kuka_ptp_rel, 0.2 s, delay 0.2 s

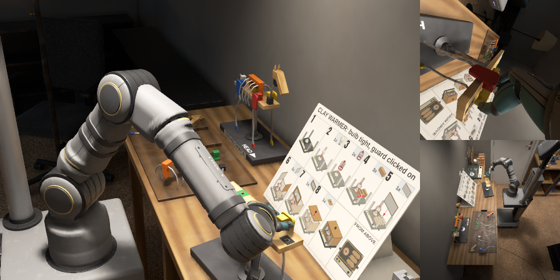R joints 36 28 -24 100 -110 -100 -27, 427 -202 207, 88 21 -43, -23 97 0, 17, tips 13 19 104, 13 60 105, 5 37 61. Torso joints 574. Base. Camera 43 -902 761, 29 85 -44, 95 -32 0

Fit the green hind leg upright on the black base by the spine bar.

PTP_REL {A1 -0.52, A2 -3.78, A3 -0.46, A4 1.55, A5 0.88, A6 1.69, A7 0.68}
